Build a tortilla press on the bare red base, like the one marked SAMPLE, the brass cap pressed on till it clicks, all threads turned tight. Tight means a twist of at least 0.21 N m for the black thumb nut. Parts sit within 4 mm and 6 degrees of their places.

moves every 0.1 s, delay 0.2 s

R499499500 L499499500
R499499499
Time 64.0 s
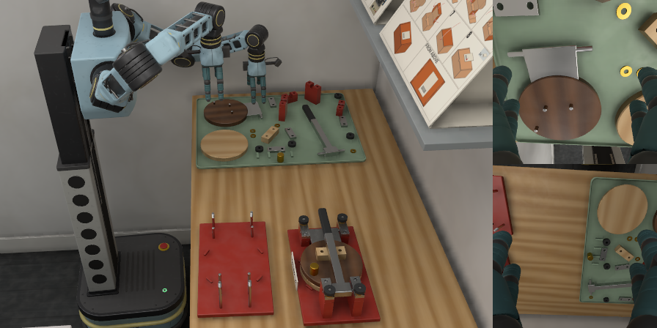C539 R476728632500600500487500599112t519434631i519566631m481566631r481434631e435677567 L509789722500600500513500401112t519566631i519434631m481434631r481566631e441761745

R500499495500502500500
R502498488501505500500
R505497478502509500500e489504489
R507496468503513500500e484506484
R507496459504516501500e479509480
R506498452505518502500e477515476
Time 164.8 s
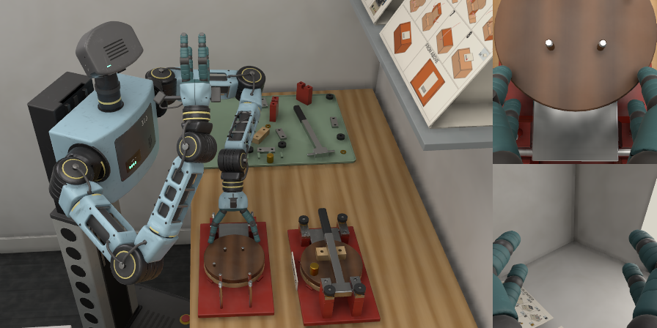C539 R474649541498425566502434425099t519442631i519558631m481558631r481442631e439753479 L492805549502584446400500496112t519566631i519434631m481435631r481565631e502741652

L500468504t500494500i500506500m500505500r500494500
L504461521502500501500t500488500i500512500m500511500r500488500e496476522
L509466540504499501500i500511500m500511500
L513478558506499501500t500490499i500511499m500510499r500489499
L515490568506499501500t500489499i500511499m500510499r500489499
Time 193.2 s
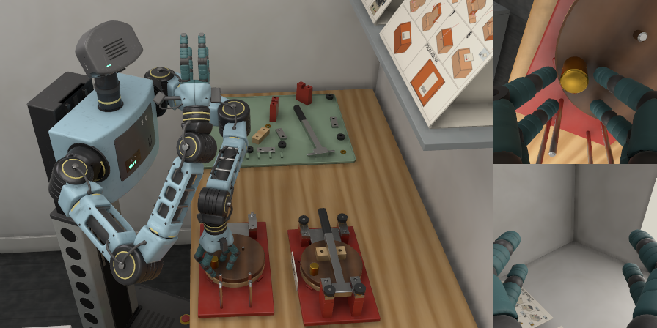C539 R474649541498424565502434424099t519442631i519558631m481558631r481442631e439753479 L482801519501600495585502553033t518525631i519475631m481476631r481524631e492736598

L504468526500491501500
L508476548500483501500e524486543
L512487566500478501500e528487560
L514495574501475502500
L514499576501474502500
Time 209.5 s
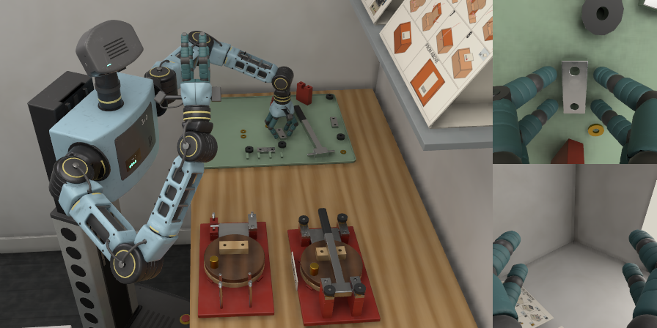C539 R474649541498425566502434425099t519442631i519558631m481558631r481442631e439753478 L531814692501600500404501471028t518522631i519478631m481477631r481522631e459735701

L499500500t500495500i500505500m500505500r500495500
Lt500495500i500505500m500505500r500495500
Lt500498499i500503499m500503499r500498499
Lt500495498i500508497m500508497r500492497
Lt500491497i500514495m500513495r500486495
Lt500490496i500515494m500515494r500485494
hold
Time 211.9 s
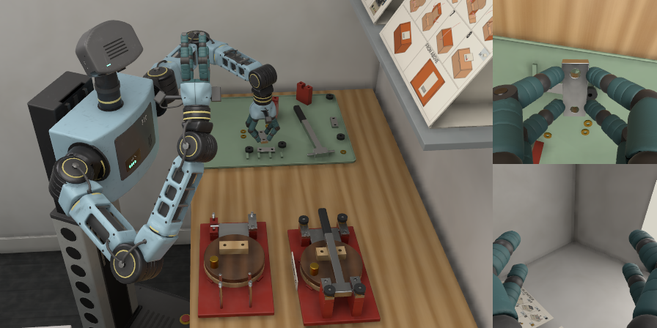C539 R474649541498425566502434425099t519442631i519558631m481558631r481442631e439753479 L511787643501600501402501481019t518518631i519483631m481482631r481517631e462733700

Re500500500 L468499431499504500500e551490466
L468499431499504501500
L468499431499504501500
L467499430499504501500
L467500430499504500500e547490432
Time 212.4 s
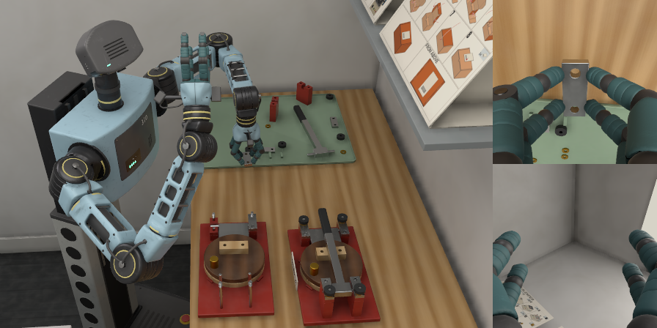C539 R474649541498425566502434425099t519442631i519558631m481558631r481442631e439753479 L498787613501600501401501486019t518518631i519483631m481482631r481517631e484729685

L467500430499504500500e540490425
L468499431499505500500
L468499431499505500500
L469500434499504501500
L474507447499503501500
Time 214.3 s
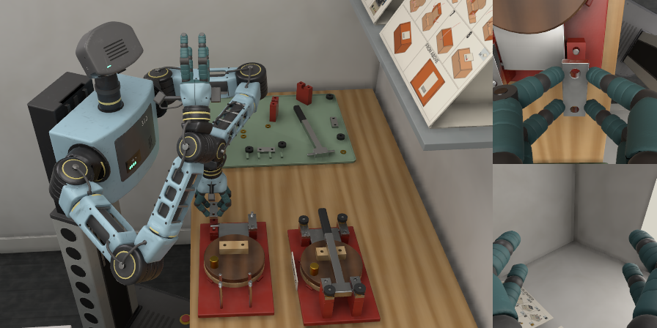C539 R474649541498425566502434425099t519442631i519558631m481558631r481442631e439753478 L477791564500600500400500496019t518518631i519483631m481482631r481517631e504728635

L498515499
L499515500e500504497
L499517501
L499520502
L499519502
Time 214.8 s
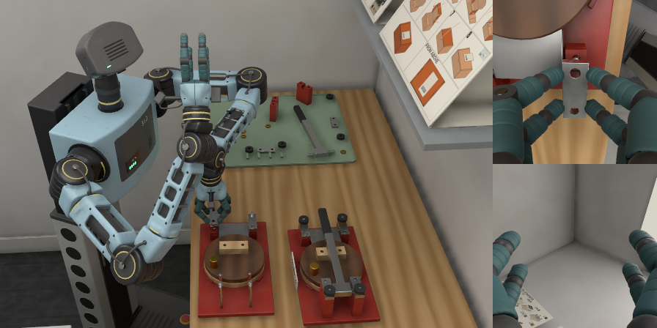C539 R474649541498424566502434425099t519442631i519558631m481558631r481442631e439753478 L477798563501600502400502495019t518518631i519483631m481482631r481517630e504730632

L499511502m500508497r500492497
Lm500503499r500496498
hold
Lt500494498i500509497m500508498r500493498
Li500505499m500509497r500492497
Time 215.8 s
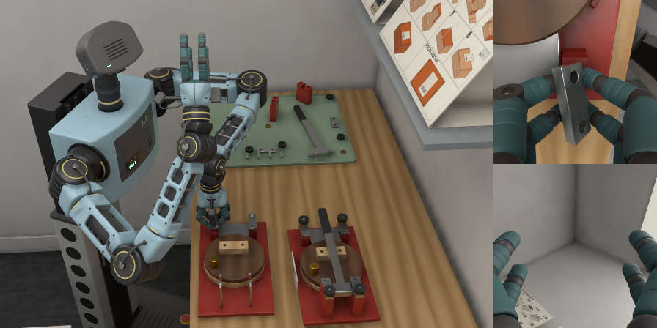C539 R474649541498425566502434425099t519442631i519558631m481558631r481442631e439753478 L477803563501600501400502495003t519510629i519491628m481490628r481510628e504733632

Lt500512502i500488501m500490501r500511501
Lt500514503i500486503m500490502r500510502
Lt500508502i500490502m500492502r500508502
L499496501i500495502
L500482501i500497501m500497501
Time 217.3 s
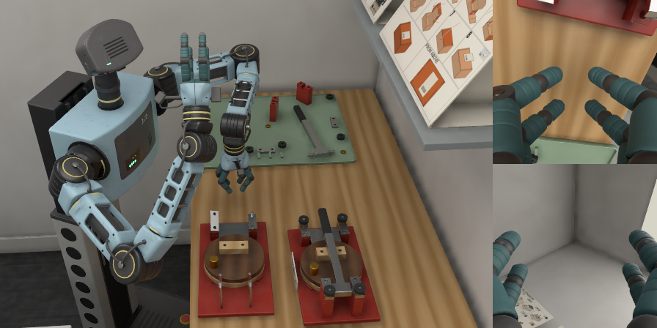C539 R474649541498425566502434425099t519442631i519558631m481558631r481442631e438752478 L495790595499600502404499472023t519520631i519481631m481481631r481519631e493728674

L517500577503486501500
L512500578503486501500
L508500579503486501500
L503501579503486501500e435512532
L500500580503486501500e435514525
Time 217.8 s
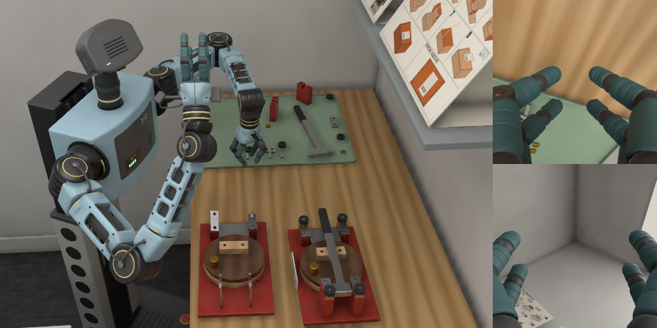C539 R474649541498425566502434425099t519442631i519558631m481558631r481442631e438752478 L503790629496600503412498452025t519520631i519480631m481480631r481520631e468732698

L495500579503486501500e437515518
L491500579503486501500
L486501578503485501500
L483501577503485501500
L480504575503486501500e450505499
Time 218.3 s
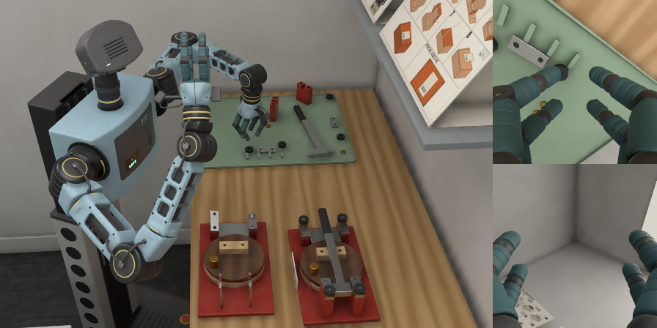C539 R474649541498425566502434425099t519442631i519558631m481558631r481442631e439752478 L502790664494600504424498435025t519520631i519480631m481480631r481520631e439737705

L479510569504487501500e457504497
L484522548503491500500e474504496
L490530524
L496525508
hold
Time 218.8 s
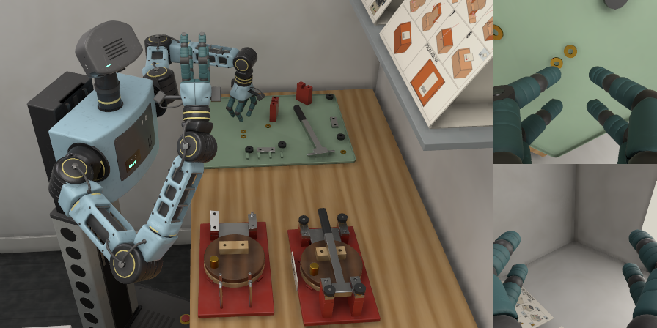C539 R474649541498425566502434425099t519442631i519558631m481558631r481442631e439752479 L494795692492600505438499422025t519520631i519480631m481480631r481520631e423739704

L498504500
hold
hold
hold
hold
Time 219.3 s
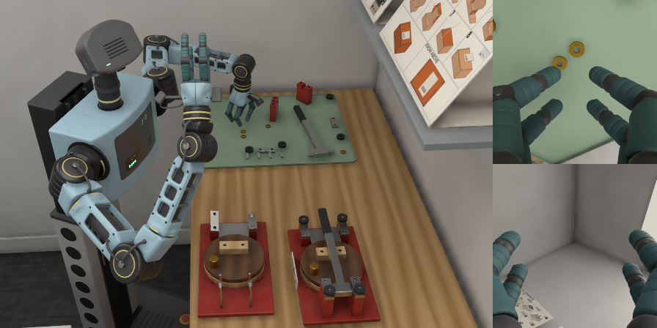C539 R474649541498425566502434425099t519442631i519558631m481558631r481442631e439752479 L494800693493600506438500422025t519520631i519480631m481480631r481520631e423739704

L499499499
hold
L499499498
L499499499
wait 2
L499512499500499500500
L498524498500499501500
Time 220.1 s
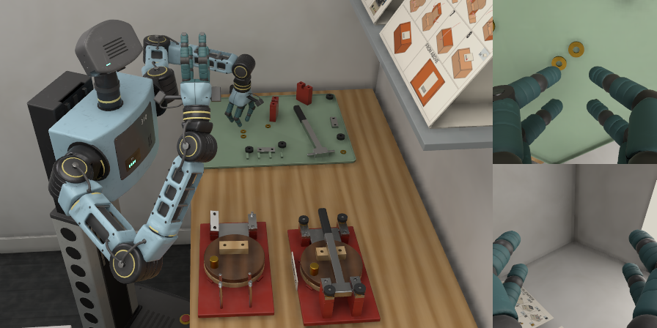C539 R474649541498425566502434425099t519442631i519558631m481558631r481442631e439752479 L494800692492600506438500422025t519520631i519480631m481480631r481520631e423739704

L498532498
L498531499e506502501
L499524499e505504500
L498517500t500495500i500505500m500505500r500496500
L499509500
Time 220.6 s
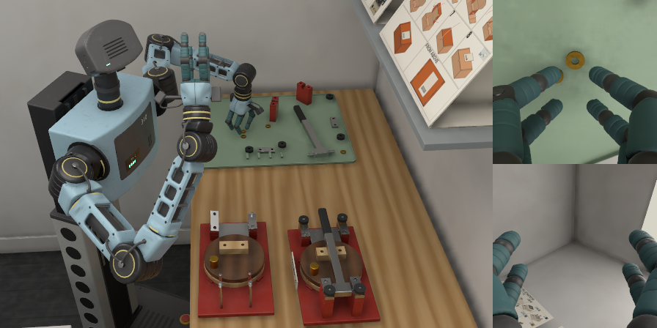C539 R474650541498425566502434425099t519442631i519558631m481558631r481442631e439753479 L493811692491599506439499421025t519520631i519480631m481480631r481520631e426739705

Lt500495500i500505500r500496500
Lt500495500i500505500m500505500r500496500
L499502500501500500500t500495500i500505500m500505500r500496500
Lt500495500i500505500r500496500
L499502501t500495500i500505500m500505500r500496500
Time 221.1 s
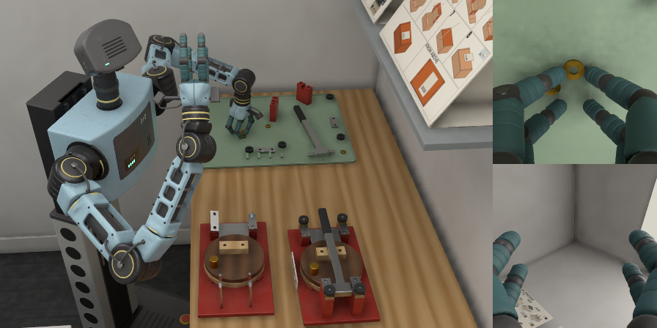C539 R474649541498425566502434425099t519442631i519558631m481558631r481442631e438752479 L493814692492599506439500421014t519515631i519485631m481486631r481515631e426739704

Lt500495500i500505500m500505500r500496500
Lt500494500i500505500m500505500r500496500
Lt500494500i500506500m500505500r500496500
Lt500499500i500505500m500504500r500496500
Li500501499r500496500
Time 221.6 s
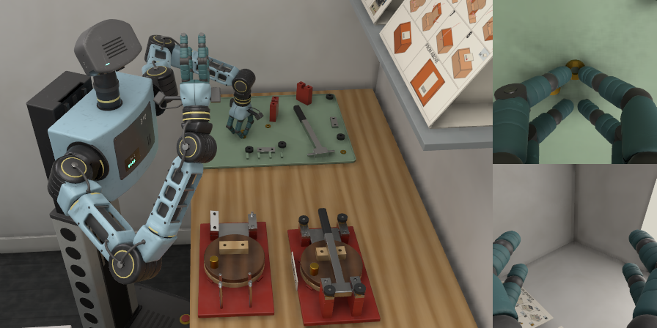C539 R474649541498424566502434425099t519442631i519558631m481558631r481442631e438752479 L493814692492599506439500421003t519509632i519490631m481493631r481510631e426739704

Lt500496498i500505498m500502499r500498499
Lt500492497i500509496m500507496r500494497
Lt500489496i500514494m500512494r500489494
Lt500488495i500515493m500512493r500488494
Lm500512494
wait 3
L499502501
L500498499
L501494495500501501500
L507489481500504500500
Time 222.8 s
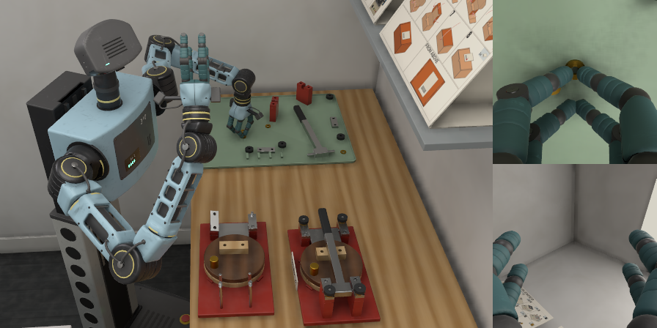C539 R474649541498425566502434425099t519442631i519558631m481558631r481442631e439752479 L493814692492599507439500421003t518509632i519490632m481496630r481507630e426739704

L512484465500508500500
L517481449500512500500
L521479440500514500500e545500500
L523478436500515499500
L524478435499515499500
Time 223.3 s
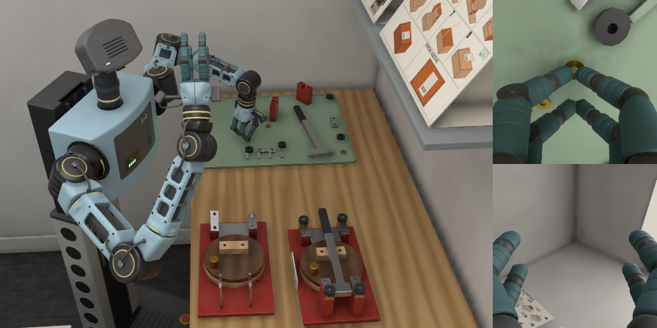C539 R474649541498425566502434425099t519442631i519558631m481558631r481442631e439752479 L500807676492599508429500430002t518508631i519490632m481496630r481507630e437738705

L523478435499515500500
L523478434499516500500
L523477434499516500500
L523477433499516500500
L523478433499515500500
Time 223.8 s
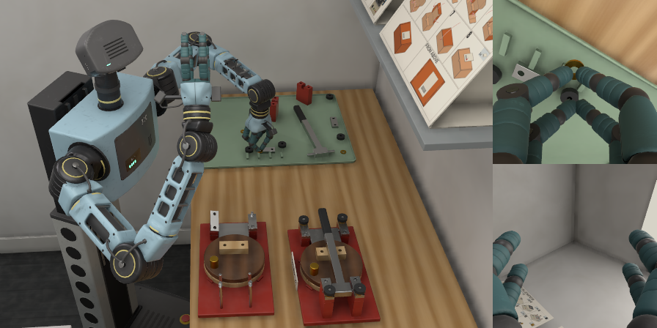C539 R474649541498425566502434425099t519442631i519558631m481558631r481442631e439753479 L511798648495599509414500448002t518508631i519490632m481496630r481507630e464734699

L523478433499515499500
L524478434499515499500e551481451
L524477434499516499500e546480446
L524477434500516500500
L522480437500515500500
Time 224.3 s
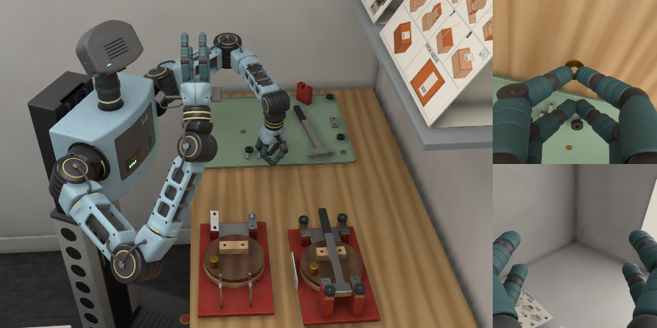C539 R474649541498424566502434425099t519442631i519558631m481558631r481442631e439753479 L522788619497599510405500470002t518508631i519490632m481496630r481507630e488726680

L517491449499512499500
L511502465499508499500
L506506482
hold
hold
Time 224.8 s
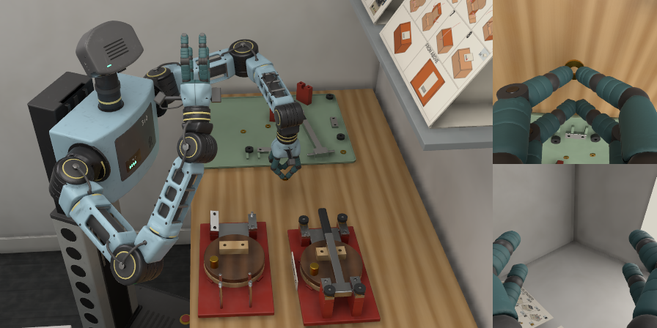C539 R474649541498424565502434424099t519442631i519558631m481558631r481442631e439753478 L530785598498599511401500486002t518508631i519490632m481496630r481507630e499723662

hold
hold
B500501499
B497503493
B492509481
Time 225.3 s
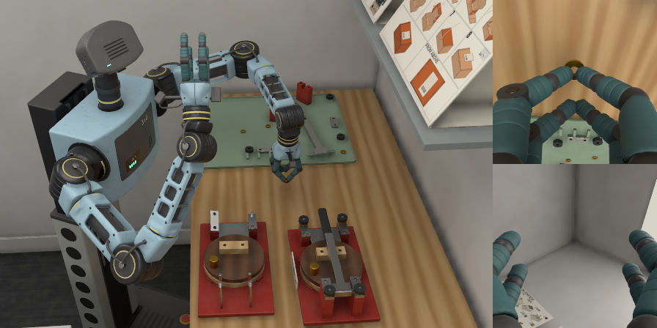C539 R474649541498425566502434425099t519442631i519558631m481558631r481442631e439753479 L530786598499599511401500486002t518508631i519490632m481496630r481507630e499723662

B486515468
B481521456
B478526445
B475531436
B472534431
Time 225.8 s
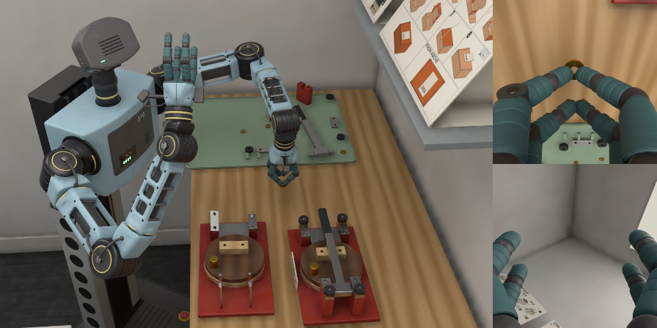C539 R462649542506425565492434425099t519442631i519558631m481558631r481442631e419752485 L526785591500599511400500500002t518508631i519490632m481496630r481507630e504723659

B471535428
B471536426
B471535427
B473533432
B476529439
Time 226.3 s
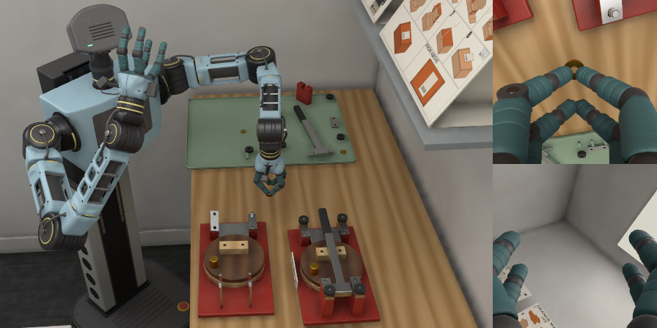C539 R442649551524425561471434430099t519442631i519558631m481558631r481442631e384752508 L516786581503599510404500527002t518508631i519490632m481496630r481507630e513723651

B479525448
B483520458
B488514470
B493507484
hold
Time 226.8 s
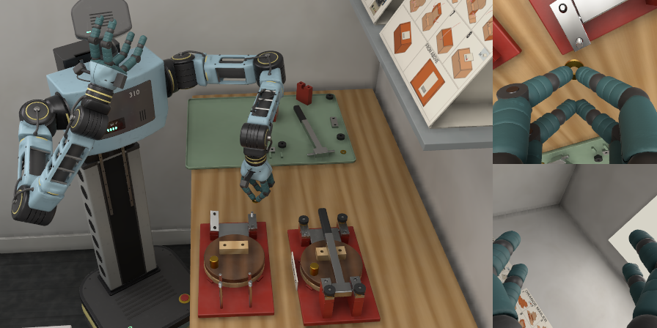C539 R430649560535425556459434437099t519442631i519558631m481558631r481442631e365753528 L508786575505599510410500544002t518508631i519490632m481496630r481507630e518723644

hold
hold
hold
hold
hold
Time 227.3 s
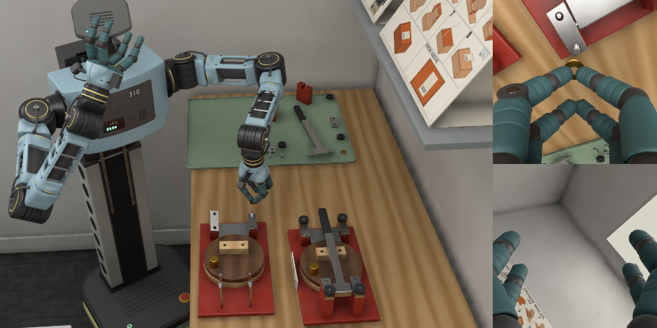C539 R429650559536424555459434437099t519442631i519558631m481558631r481442631e364753528 L508786574505599510411500545002t518508631i519490632m481496630r481507630e518723644

hold
hold
L498511499500501500500
L496521498
L497525499500501500500
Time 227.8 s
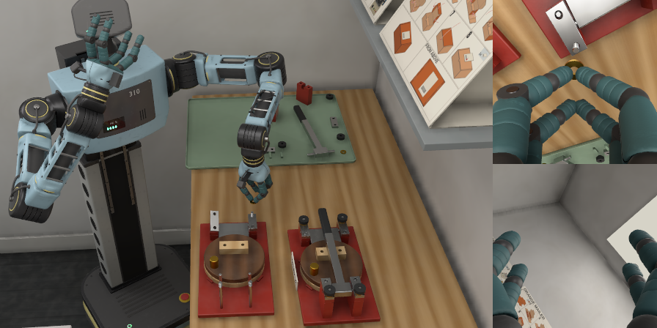C539 R429649560535425555459434437099t519442631i519558631m481558631r481442631e364753528 L508787574505599510411500545002t518508631i519490632m481496630r481507630e518724644

L498522499
L499516500
L499511501
L499506501
hold
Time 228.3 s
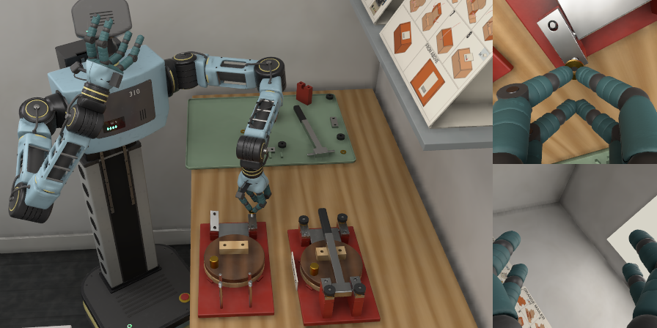C539 R429649560535425555459434437099t519442631i519558631m481558631r481442631e364752528 L507796574505599510411500546002t518508631i519490632m481496630r481507630e518727643

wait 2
Lt500490496m500511495r500489495
Lt500495497i500509495m500505497r500495497
Lt500505499i500498498m500493499r500505499
Lt500511500i500490500m500485501r500513501
Lt500512500i500488500m500485501r500513501
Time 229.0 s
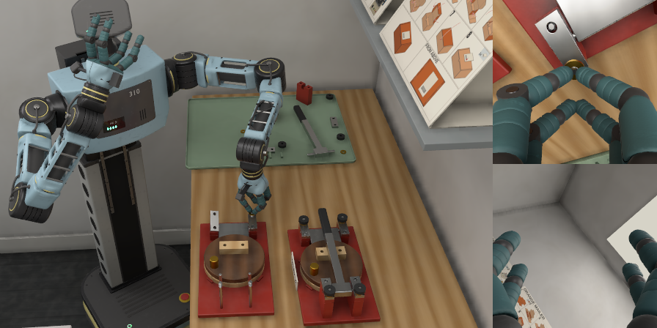C539 R429649560535425555459434437099t519442631i519558631m481558631r481442631e364753528 L507796574505599510411500546003t518509631i519491631m481494630r481508630e518728643

hold
Li500496500
Lt500501500
L501500503
L510500514499496500500
L521500527499491500500
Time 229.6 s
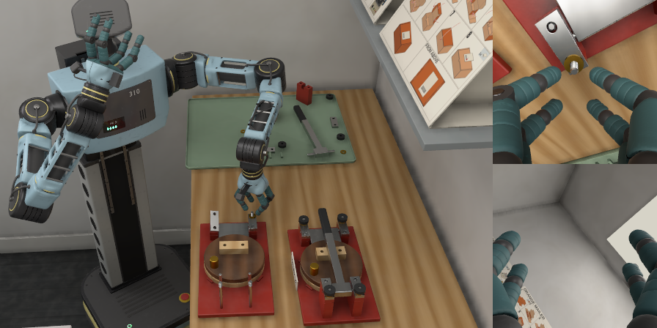C539 R429649560535425555459434437099t519442631i519558631m481558631r481442631e364753528 L507796574505599510411500546025t518521631i519480631m481479631r481521631e518728643

L533500542499486500500
L541500553499483500500e505500552
L545500559500481500500
L546500560500480500500
L547500560500479500500
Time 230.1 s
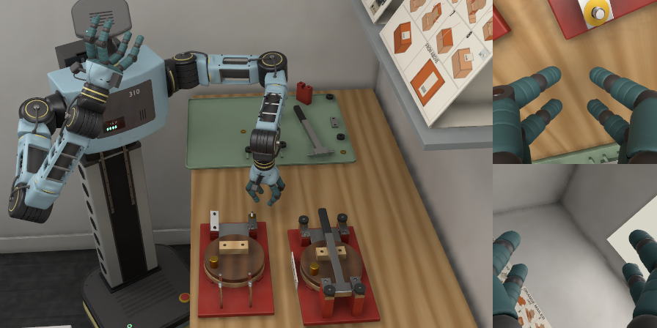C539 R429650560536425555459434437099t519442631i519558631m481558631r481442631e364753528 L519797589503600509405501530025t518521631i519480631m481479631r481521631e520728663

L547500560500479500500
L547500560501479500500
L547500560501480500500
L547500560501480500500
L547500561501480500500
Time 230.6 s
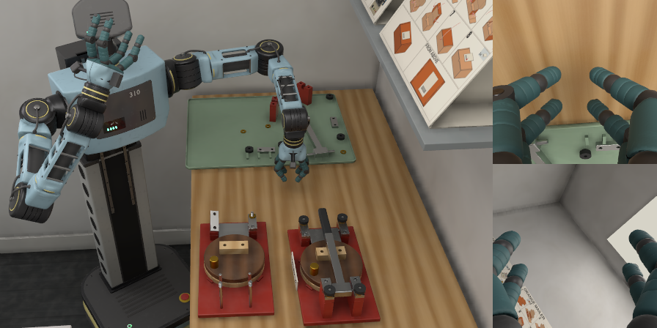C539 R429649560536425555459434437099t519442631i519558631m481558631r481442631e364753528 L540797615500600508400500499025t518521631i519480631m481479631r481521631e516732685

L547500560501480499500
L547500560501480499500
L547500560501480499500
L547499560501479500500
L547499560502479500500
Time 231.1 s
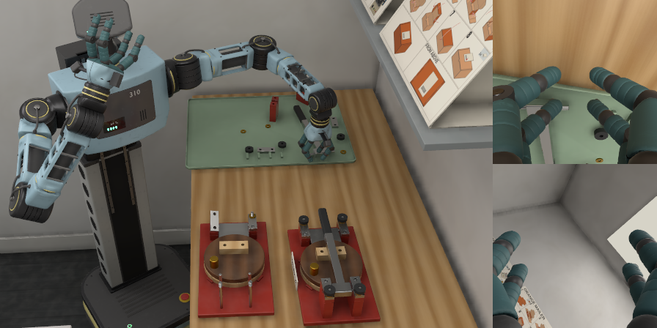C539 R429649560536425555459434437099t519442631i519558631m481558631r481442631e364753528 L561797642496600508405499469025t518521631i519480631m481479631r481521631e511734695

L545500558502480499500
L537504547502484499500
L527508534502489499500e508498483
L515507519501494499500e506498488
Le503498494
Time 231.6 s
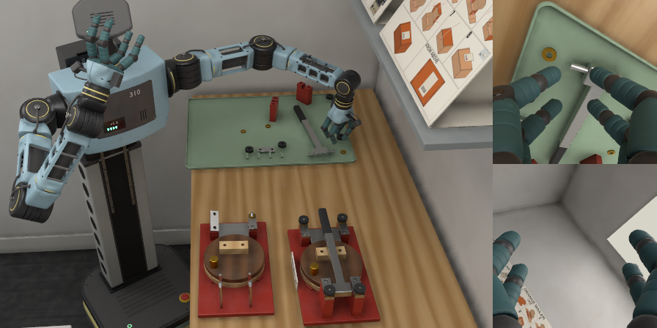C539 R429649560536425555459434437099t519442631i519558631m481558631r481442631e364753528 L580799666493599508418499443025t518521631i519480631m481479631r481521631e513734691

L501500502
hold
hold
L499512500501500499500
L499524500
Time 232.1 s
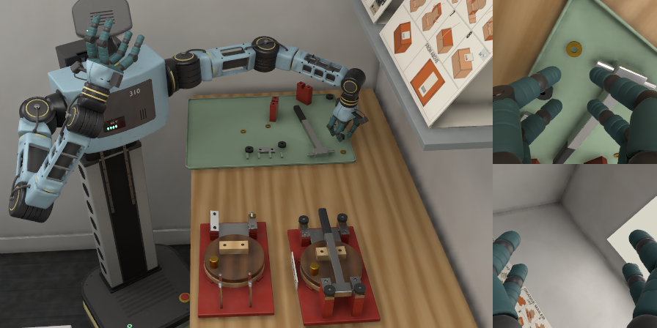C539 R429649560536425555459434437099t519442631i519558631m481558631r481442631e364753528 L583800670493599508420500440025t518521631i519480631m481479631r481521631e514734689

L499532501
L499530501
L498524501
L498517501t500496500i500504500m500505500r500495500
hold
